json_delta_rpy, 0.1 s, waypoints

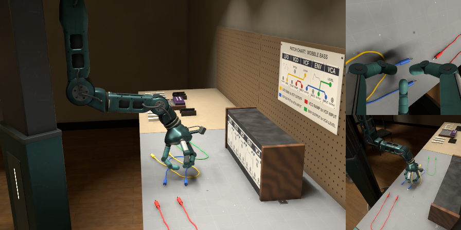R 319 -207 45, -18 -45 -88, -97 -7 24, 27, tips 0 -23 136, 19 11 136, -19 11 136. Base. Camera -482 -1096 576, 62 73 -27, 76 -65 -2

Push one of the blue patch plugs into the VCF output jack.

{"arm": {"position": {"x": -0.8, "y": -5.1, "z": -7.2}, "rotation": {"roll": -0.2, "pitch": 0.6, "yaw": 0.3}, "thumb": {"thumb_x": 0.0, "thumb_y": 0.4, "thumb_z": 0.3}, "index": {"index_x": 0.8, "index_y": 0.6, "index_z": 0.0}, "middle": {"middle_x": -0.8, "middle_y": 0.6, "middle_z": 0.0}}, "base": {"forward": -0.5, "left": 0.0, "turn_left": 0.0}}
